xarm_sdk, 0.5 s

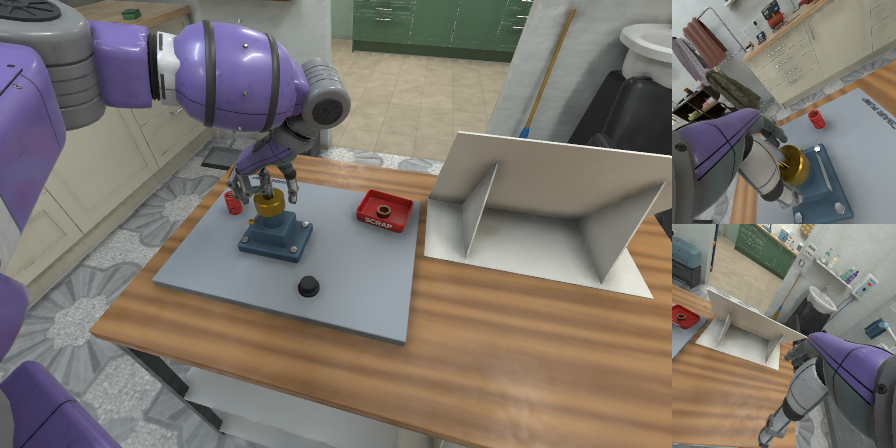R 428 -202 1181, 0 0 -100, 100 0 0, 96, tips 15 -12 123, 21 106 124, 4 106 125, -13 107 122. L 473 377 942, 0 0 -100, 46 -89 0, 72, tips 13 -4 124, 24 -90 126, 6 -90 126, -10 -40 66. Base. Head 31 45. Camera 158 42 1310, 61 37 -71, 52 -86 0
right.set_servo_cartesian([427.8, -202.1, 1180.7, 179.9, 0.0, 90.0])
right.set_gripper_position(850)
right.move_thumb(14.9, -12.0, 123.1)
right.move_index(21.1, 105.6, 124.2)
right.move_middle(3.9, 106.3, 125.3)
right.move_ring(-12.5, 106.7, 121.6)
left.set_servo_cartesian([473.4, 377.3, 942.1, -179.9, 0.0, 27.6])
left.set_gripper_position(634)
left.move_thumb(13.4, -3.8, 124.3)
left.move_index(23.7, -90.5, 125.7)
left.move_middle(6.2, -90.4, 125.7)
left.move_ring(-10.0, -40.2, 66.4)
base.move(0.0, 0.0, 0.0)
head.move(31.2, 44.9)

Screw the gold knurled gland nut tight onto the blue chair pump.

right.set_servo_cartesian([427.7, -202.3, 1180.7, 179.9, -0.1, 90.0])
left.set_servo_cartesian([473.4, 377.2, 938.0, -180.0, 0.0, 27.1])
left.set_gripper_position(494)
left.move_thumb(15.0, -12.4, 124.3)
left.move_index(23.7, -83.2, 125.7)
left.move_middle(6.2, -81.1, 125.6)
left.move_ring(-9.9, -40.0, 65.7)
base.move(-0.1, -0.1, 0.0)
